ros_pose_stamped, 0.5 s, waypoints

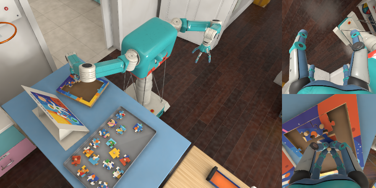R -271 -506 77, -1 0 -100, 81 59 -1, 8, tips 0 -10 123, 10 0 123, 0 11 123, -10 0 123. L 368 205 211, 0 0 -100, 0 -100 0, 126, tips 0 73 123, 73 0 123, 0 -73 123, -73 0 123. Base. Camera 696 -984 1277, -34 47 -82, 76 64 5
right_pose: {position: {x: -0.2712, y: -0.5060, z: 0.0766}, orientation: {x: -0.452, y: -0.892, z: 0.004, w: 0.004}}
right_gripper: {position: 0.0076}
right_thumb: {thumb_x: 0.0000, thumb_y: -0.0099, thumb_z: 0.1229}
right_index: {index_x: 0.0103, index_y: 0.0000, index_z: 0.1228}
right_middle: {middle_x: 0.0000, middle_y: 0.0111, middle_z: 0.1227}
right_ring: {ring_x: -0.0105, ring_y: 0.0000, ring_z: 0.1232}
left_pose: {position: {x: 0.3681, y: 0.2047, z: 0.2112}, orientation: {x: -1.000, y: 0.000, z: 0.001, w: 0.000}}
left_gripper: {position: 0.1261}
left_thumb: {thumb_x: 0.0000, thumb_y: 0.0727, thumb_z: 0.1231}
left_index: {index_x: 0.0728, index_y: 0.0000, index_z: 0.1231}
left_middle: {middle_x: 0.0000, middle_y: -0.0728, middle_z: 0.1231}
left_ring: {ring_x: -0.0728, ring_y: 0.0000, ring_z: 0.1231}
base: {forward: 0.0000, left: 0.0000, turn_left: 0.000}

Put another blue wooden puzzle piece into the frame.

right_pose: {position: {x: -0.2709, y: -0.5062, z: 0.0693}, orientation: {x: -0.451, y: -0.892, z: 0.004, w: 0.006}}
right_gripper: {position: 0.0000}
right_thumb: {thumb_x: 0.0000, thumb_y: -0.0047, thumb_z: 0.1201}
right_index: {index_x: 0.0022, index_y: 0.0000, index_z: 0.1188}
right_middle: {middle_x: 0.0000, middle_y: 0.0030, middle_z: 0.1187}
right_ring: {ring_x: -0.0014, ring_y: 0.0000, ring_z: 0.1184}
left_pose: {position: {x: 0.3684, y: 0.2047, z: 0.2111}, orientation: {x: -1.000, y: 0.000, z: 0.001, w: 0.000}}
base: {forward: 0.0002, left: 0.0000, turn_left: 0.000}
